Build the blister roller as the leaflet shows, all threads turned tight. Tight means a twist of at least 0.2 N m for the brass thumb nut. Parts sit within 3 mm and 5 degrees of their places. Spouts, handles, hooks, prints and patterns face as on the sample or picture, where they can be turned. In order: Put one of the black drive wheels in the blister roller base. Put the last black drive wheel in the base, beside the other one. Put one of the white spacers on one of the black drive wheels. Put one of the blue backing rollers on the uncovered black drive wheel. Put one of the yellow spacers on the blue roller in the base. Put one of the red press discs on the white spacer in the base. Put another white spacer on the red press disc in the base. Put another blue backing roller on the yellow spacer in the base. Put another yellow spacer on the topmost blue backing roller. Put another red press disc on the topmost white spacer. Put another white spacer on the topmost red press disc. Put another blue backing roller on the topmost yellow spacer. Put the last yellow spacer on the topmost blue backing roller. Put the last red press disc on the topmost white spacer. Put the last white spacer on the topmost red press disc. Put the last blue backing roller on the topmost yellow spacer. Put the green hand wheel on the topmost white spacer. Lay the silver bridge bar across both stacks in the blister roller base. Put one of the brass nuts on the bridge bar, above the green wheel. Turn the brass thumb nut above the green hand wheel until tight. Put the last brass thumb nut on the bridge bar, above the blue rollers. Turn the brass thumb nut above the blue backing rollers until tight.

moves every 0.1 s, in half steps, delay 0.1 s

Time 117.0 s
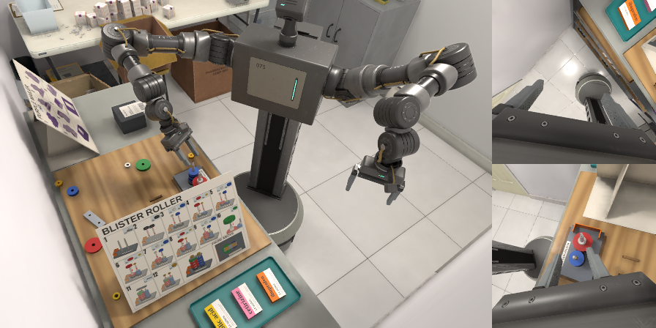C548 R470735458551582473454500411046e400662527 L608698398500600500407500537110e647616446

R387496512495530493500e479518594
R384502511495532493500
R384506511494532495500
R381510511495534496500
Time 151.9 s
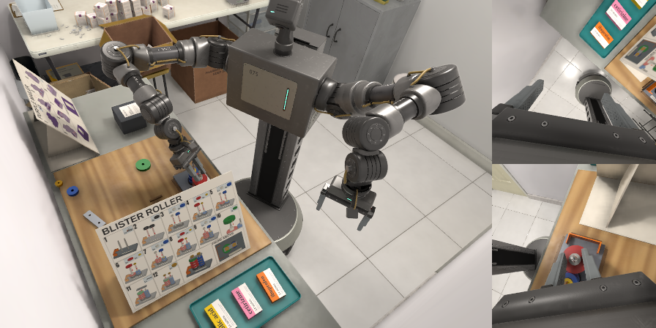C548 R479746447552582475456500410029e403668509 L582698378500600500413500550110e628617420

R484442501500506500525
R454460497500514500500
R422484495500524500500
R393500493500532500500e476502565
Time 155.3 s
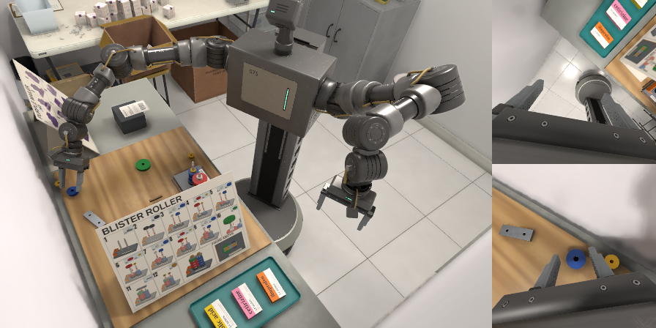C548 R359765439489582444402500519054e395684529 L582698378500600500413500550110e628617420

R501516502
R500508500
hold
hold
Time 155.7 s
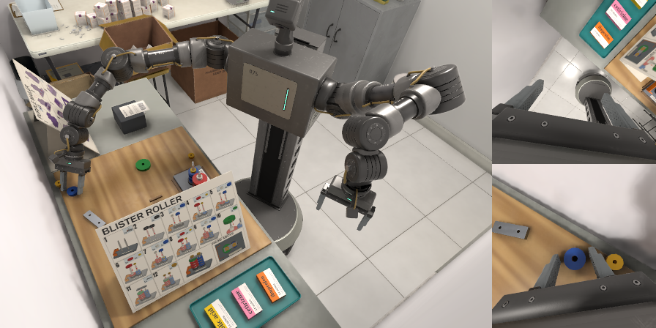C548 R359768439489582444402500519054e396686528 L582698378500600500414500550110e628617420

R500498500500500500460
R500498500500500500460
R501498502500500500460
R501500502500500500461
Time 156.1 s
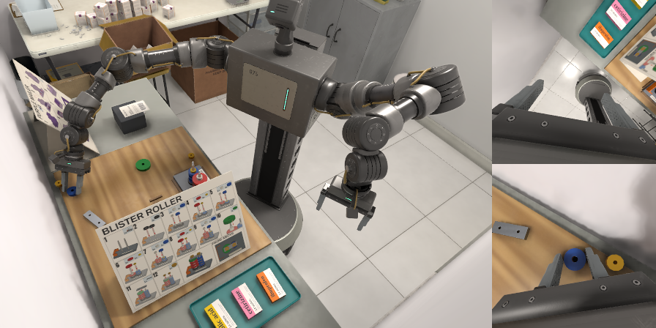C548 R359768439489582444402500519043e396686528 L582698378500600500413500550110e628617420

R500498500
R502488499
R508474502500498500500
R533462506500490500500
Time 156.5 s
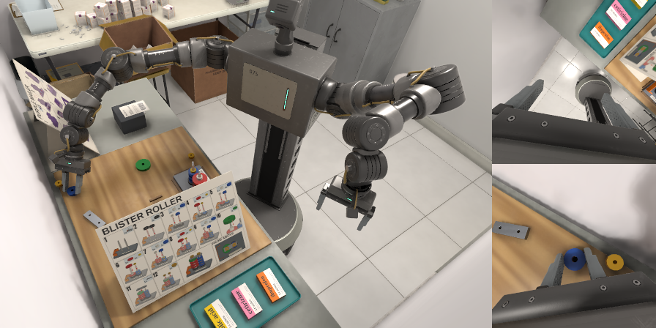C548 R359768439489582444402500519038e396686528 L582698378500600500413500550110e628617420

R563454510500478500500
R589452514500470500500
R605454515500466500500e493460543 Le500498500
R612458515502464499500
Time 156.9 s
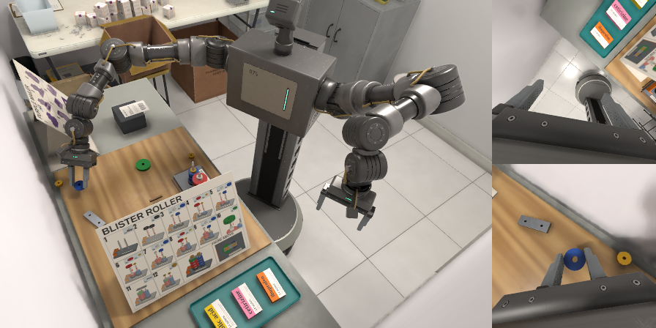C548 R370759440496582443400500507038e394680535 L582698378500600500413500550110e628617420

R615460516501462497500
R615462516501460497500
R615462516500460500500
R616464518500460500500
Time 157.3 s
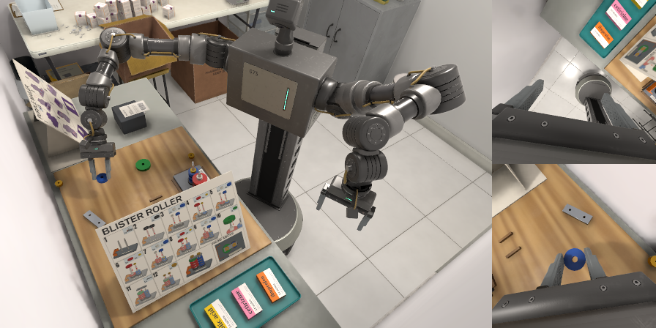C548 R392751444510582444402500482038e393674542 L582698378500600500413500550110e628616420

R619466518502462499500
R618466516501462497500
R618468516502460499500
R618470516500460500500e503476483
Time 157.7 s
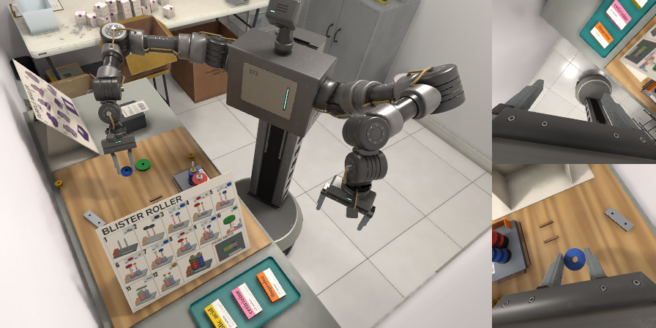C548 R415744448524582448410500457038e393670544 L582698378500600500413500550110e628616420

R616472518500460500500e504474478
R617472519501460497500e505478472
R617474519501462497500e506480467
R618474516500462500500
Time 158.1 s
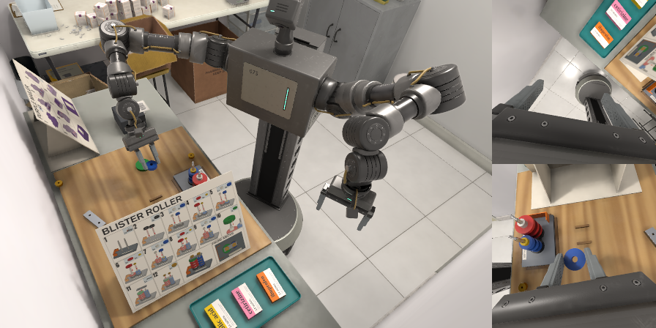C548 R438739452537582457425500434038e394666540 L582698378500600500414500550110e628616420

R614478519500462500500
R613482517502462499500
R603488517502464499500
R577500513500474500500
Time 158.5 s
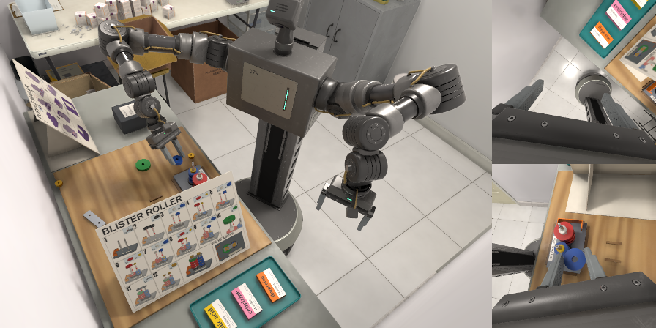C548 R461734455547582468444500417038e397662530 L582698378500600500413500550110e628616420

R547508509499484498500
R521508505499492498500
R507504503
R500500500500500500500
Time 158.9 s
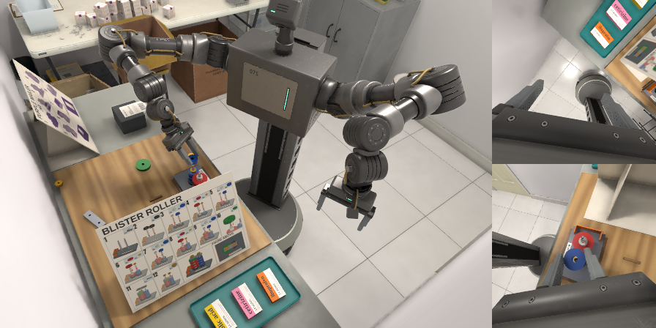C548 R472735458552582475456500410038e398662523 L582698378500600500413500550110e628616420

hold
hold
R500504500
R498510501
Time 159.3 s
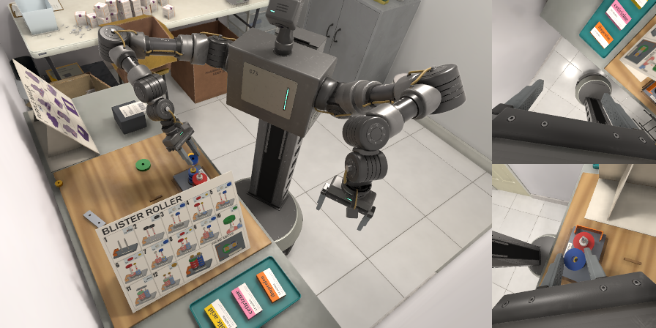C548 R473735458552582475456500410038e399662522 L582698378500600500414500550110e628616420

R498518501
R500520500
R500526500
R500530500e502512492
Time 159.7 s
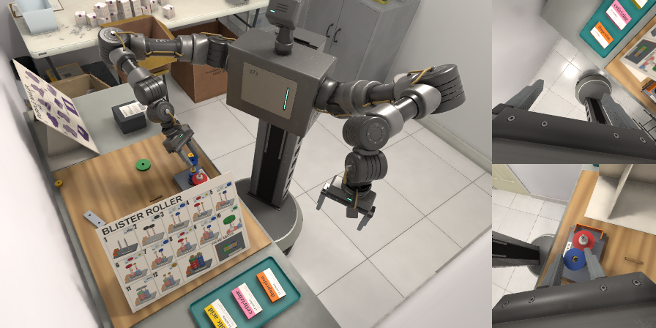C548 R472738458552582475456500410038e398664522 L582698378500600500413500550110e628616420

R500534500
R501536502
R501532502
R500524500
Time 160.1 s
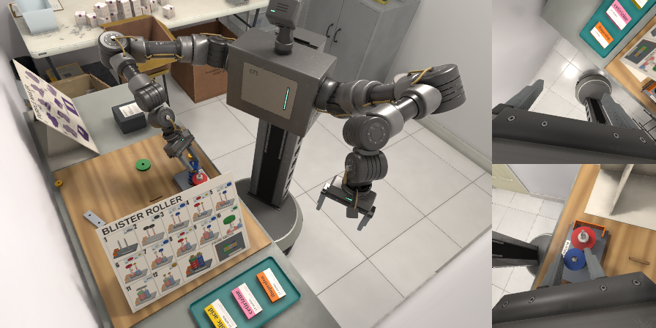C548 R473744458552582475456500410038e398667521 L582698378500600500413500550110e628616420

R500512500
hold
hold
R500500500500500500510
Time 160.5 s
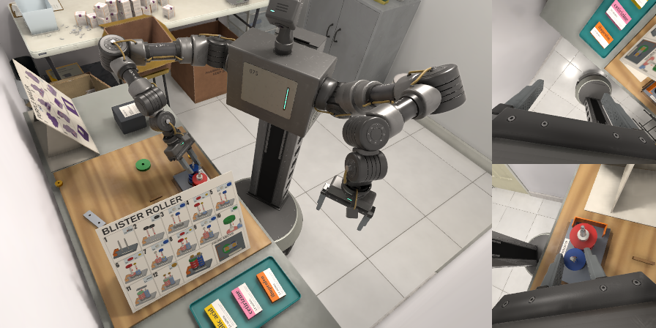C548 R472747458552582475456500410038e398670520 L582698378500600500413500550110e628616420

R500500500500500500508
hold
hold
R500498500
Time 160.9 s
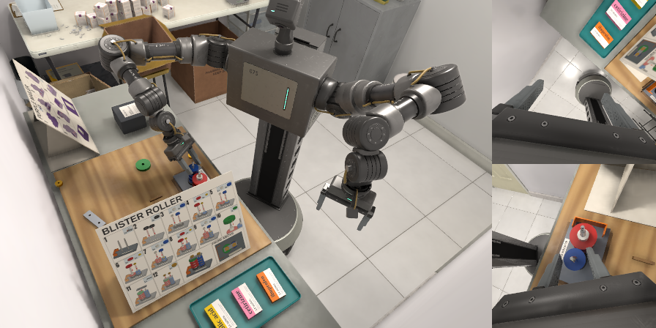C548 R472747458552582475456500410046e398670520 L582698378500600500413500550110e628616420

R500486500
R500468500
R500448500
R497438502500500500526
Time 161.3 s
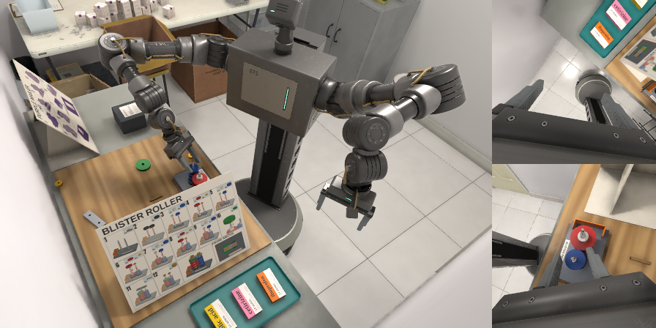C548 R472743457552582475456500410046e398668521 L582698378500600500413500550110e628616420

R481448508
R460470515
R432498525e486498561
R410518532e485510571
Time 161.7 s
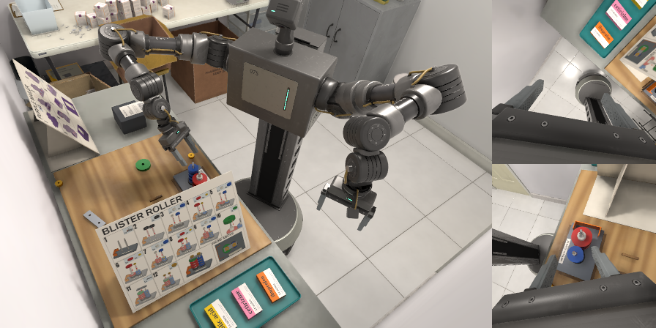C548 R467735459552582475456500410071e397663526 L582698378500600500413500550110e628616420

R401532539e486518575
R399540540500500500474
R402544538
R403548535
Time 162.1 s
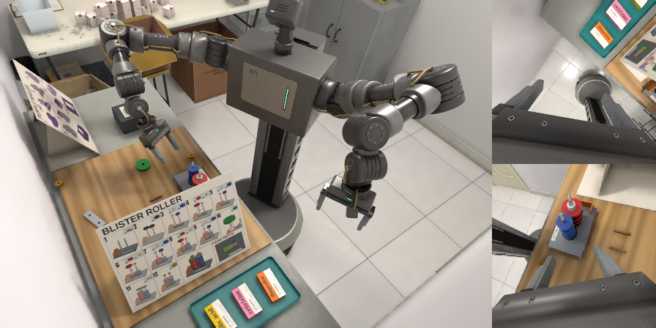C548 R450740466552582475456500410072e394666541 L582698378500600500414500550110e628616420

R404550534
R407554534
R413558533
R423558529501500502526
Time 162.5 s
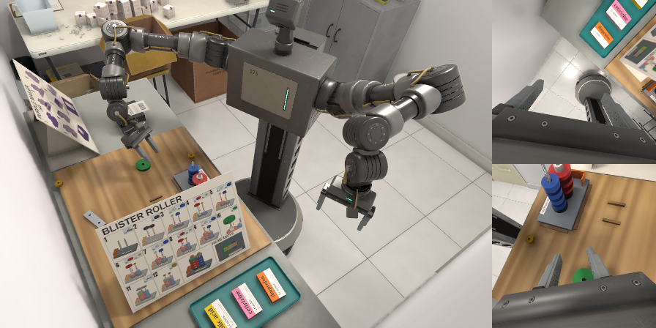C548 R429752473552582475456500410046e393671550 L582698378500600500413500550110e628616420

R448550519e501512497
R471538510
R489520505
R498506501
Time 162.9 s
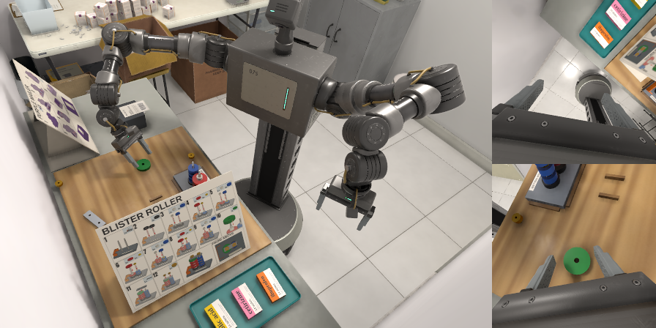C548 R419760476552582475456500410072e393674551 L582698378500600500413500550110e628616420

R500500500
hold
hold
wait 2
R500510500
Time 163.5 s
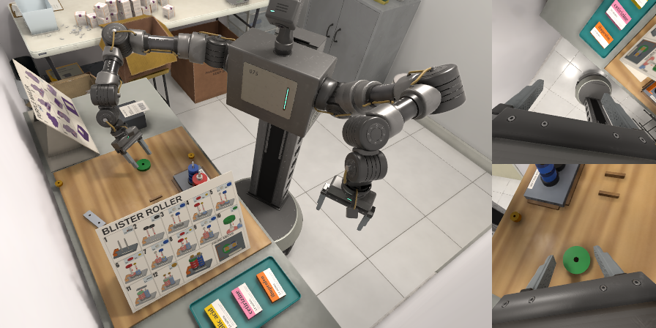C548 R419761477551582475456500410072e393675551 L582698378500600500414500550110e628616420

R500520500
R500528500
R500530500
R500524500
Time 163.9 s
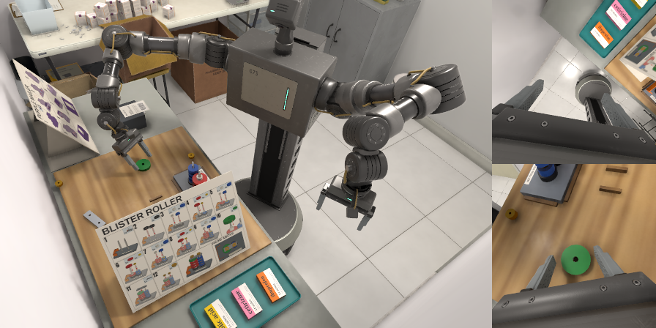C548 R419765476551582475456500410072e393676550 L582698378500600500414500550110e628616420

R501518502
R500508500
hold
hold
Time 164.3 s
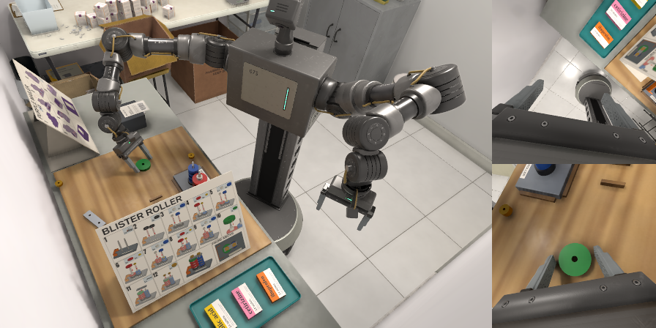C548 R419768476551582475456500410072e393678548 L582698378500600500413500550110e628616420

R500500500500500500460
R500500500500500500460
R501500502500500500460
R501500502500500500460
R500500500500500500490
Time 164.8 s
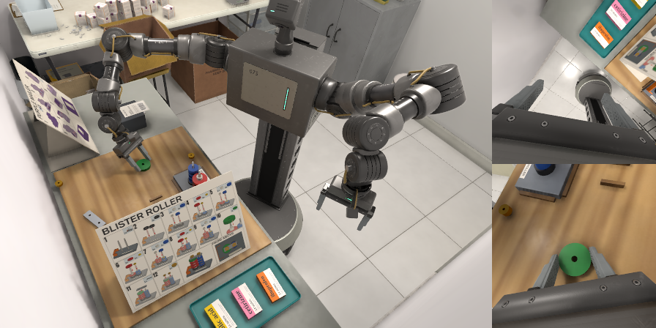C548 R419768476551582475456500410056e393678548 L582698378500600500413500550110e628616420

R500500500500500500490
R502498499500500500490
R502486499
R507470495
R525450488
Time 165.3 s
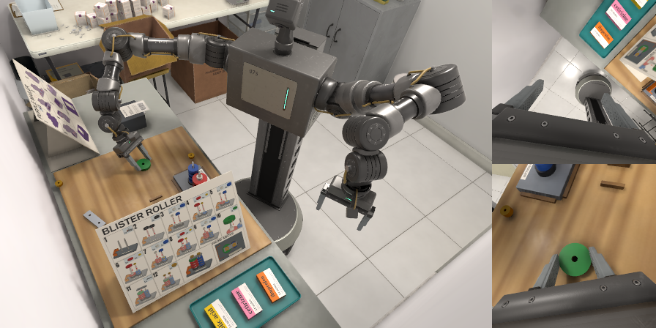C548 R419767476551582475456500410055e393678549 L582698378500600500413500550110e628616420

R549438476
R568430465
R578432461e501472477
R583434458e504466466
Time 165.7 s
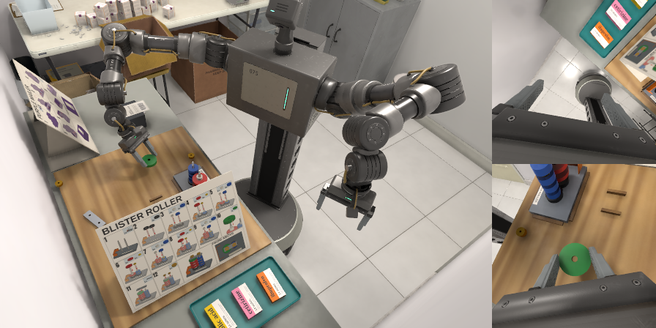C548 R429755471551582475456500410055e393673548 L582698378500600500413500550110e628616420

R586438459
R587440457
R590442455
R592446454
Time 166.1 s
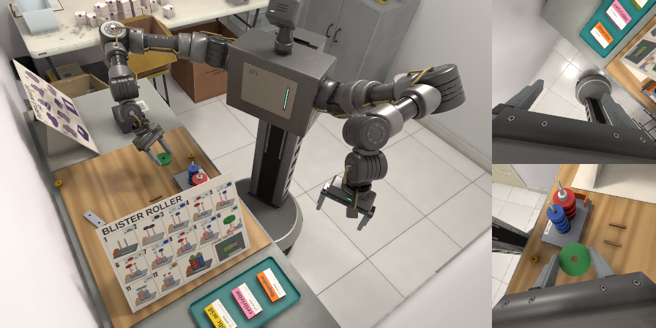C548 R446743463551582475456500410055e394667541 L582698378500600500413500550110e628616420

R592450454
R592456454e523470424
R594462453e528472418
R592478454e530480416
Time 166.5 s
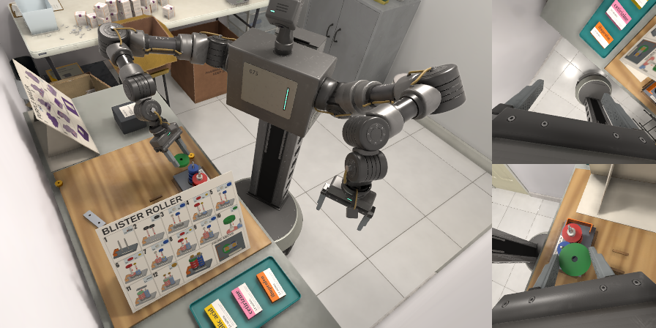C548 R462734455551582475456500410055e397662527 L582698378500600500413500550110e628616420

R581496459e529492425
R554514473
R527524486
R508520497
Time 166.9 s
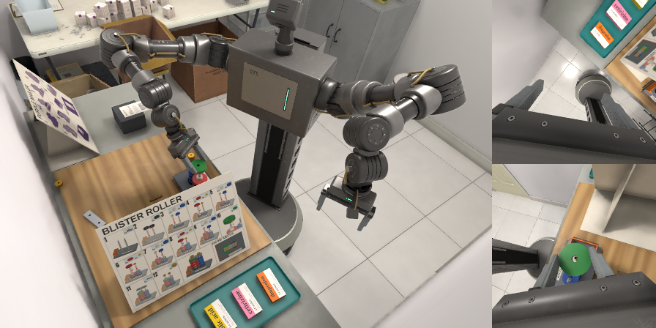C548 R478732448551582475456500410055e403660512 L582698378500600500414500550110e628616420

hold
hold
hold
hold
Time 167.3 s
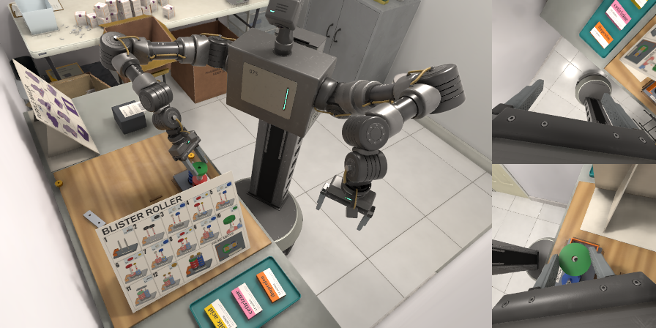C548 R479735447551582475456500410055e404661510 L582698378500600500414500550110e628616420

R498504501
R498508501
R498512501
R500514500
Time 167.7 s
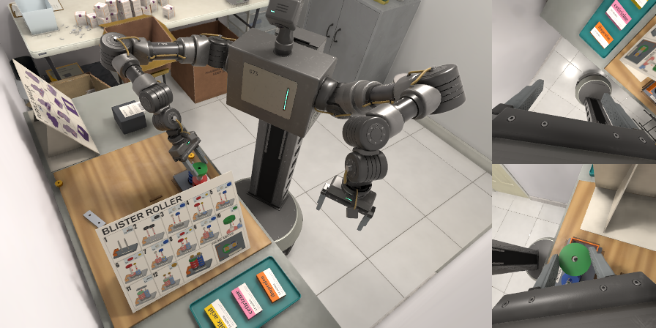C548 R479736447551582475456500410055e404662510 L582698378500600500414500550110e628616420

R500518500
R500522500
R501526502
R501528502
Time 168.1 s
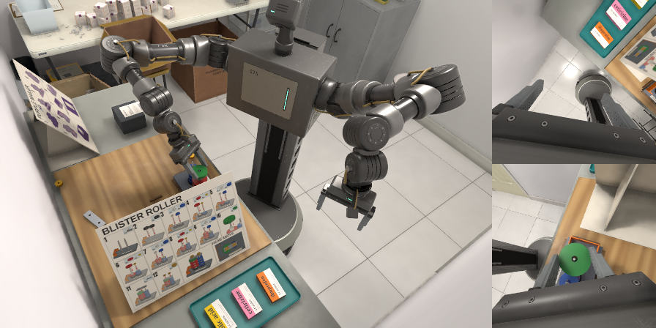C548 R479739447551582475456500410055e403664510 L582698378500600500413500550110e628616420

R500522500
R498518501
hold
hold
